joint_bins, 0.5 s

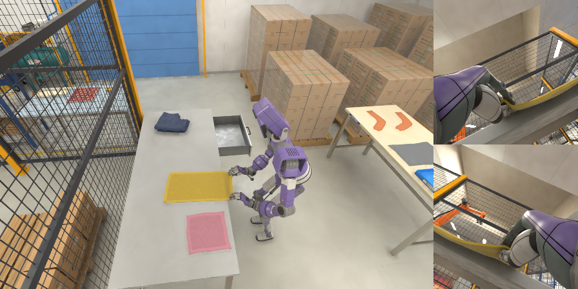R joints 0 14 -23 82 14 60 -9, 363 -96 804, 94 25 -22, 21 5 98, 0, tips 16 41 123, 21 56 124, 5 50 125, -13 49 121. L joints 24 36 -67 80 -121 -77 148, 389 120 805, 94 -25 -21, -21 5 -98, 0, tips 14 -43 122, 26 -51 124, 3 -55 125, -13 -48 122. Torso joints 457. Base. Camera 620 1101 2262, -8 -73 -68, -99 11 1

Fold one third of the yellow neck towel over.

106 135 139 186 137 62 116 0 128 128 128 128 128 128 128 128 128 128 128 128 121 154 137 185 161 171 95 0 128 128 128 128 128 128 128 128 128 128 128 128 128 128 128 128
